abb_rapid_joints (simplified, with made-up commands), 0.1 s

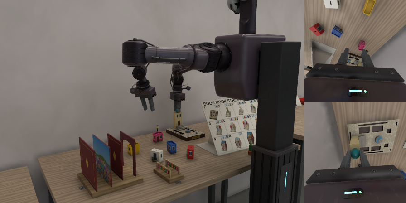R joints 94 -3 -124 44 -67 27 -128, 618 -45 152, 0 0 -100, -100 2 0, 25. L joints 113 78 -114 116 -71 13 59, 429 293 244, 10 -29 -95, 94 34 0, 38. Torso joints 790. Base. Camera -687 969 532, 83 -52 -19, -53 -85 -2
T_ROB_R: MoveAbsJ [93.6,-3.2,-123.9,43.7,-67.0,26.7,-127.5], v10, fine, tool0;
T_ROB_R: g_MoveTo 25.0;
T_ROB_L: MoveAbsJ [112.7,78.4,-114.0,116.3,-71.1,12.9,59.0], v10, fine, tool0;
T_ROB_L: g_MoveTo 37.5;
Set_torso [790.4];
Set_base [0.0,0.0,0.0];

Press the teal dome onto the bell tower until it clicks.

T_ROB_R: MoveAbsJ [93.2,-3.3,-124.0,43.6,-66.7,26.4,-127.4], v30, fine, tool0;
T_ROB_R: g_MoveTo 0.0;
